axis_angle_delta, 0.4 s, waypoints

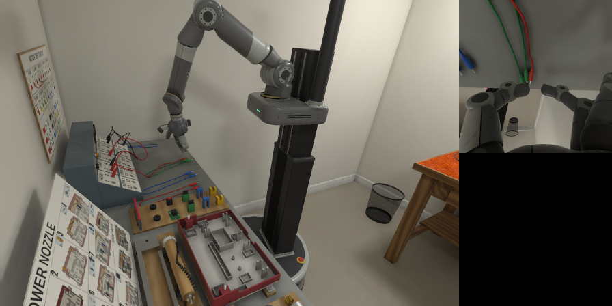R 477 -147 74, -11 -15 -98, 28 -95 11, 19, tips 0 -22 158, 30 125 157, 0 20 160, -30 123 158. Base. Camera 566 1035 609, -26 -87 -43, -96 26 6

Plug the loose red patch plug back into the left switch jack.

position: 0.6 -0.1 -6.9; rotation: 0.57 -0.75 -0.34 9.5; gripper: 1.9; thumb: 0.0 -0.1 0.1; index: 0.0 0.0 0.0; middle: 0.0 0.0 0.0; ring: 0.0 0.2 -0.2
base: 0.0 0.0 0.0
